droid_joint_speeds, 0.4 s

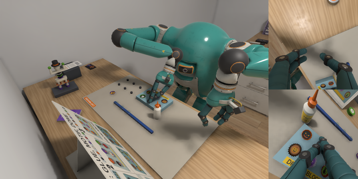R joints 125 33 -84 127 65 -96 168, 414 35 43, 56 1 -83, 58 -72 38, 0, tips 0 23 140, 12 25 158, -12 25 158. L joints 108 97 -64 118 -72 96 22, 428 319 117, 0 0 -100, 89 -45 0, 34, tips 0 26 146, 12 -25 147, -12 -25 147. Torso joints 383. Base. Camera 880 443 557, -51 -63 -59, -75 66 -5

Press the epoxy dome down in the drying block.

[0.01, -0.01, 0.01, 0.00, 0.01, -0.01, 0.00, 1.00, 0.000, 0.001, 0.005, 0.000, -0.001, -0.004, 0.000, 0.005, 0.000, 0.00, 0.00, 0.00, 0.00, 0.00, 0.00, 0.00, 0.73, 0.000, 0.000, 0.000, 0.000, 0.000, 0.000, 0.000, 0.000, 0.000, 0.000, 0.000, 0.000, 0.000]
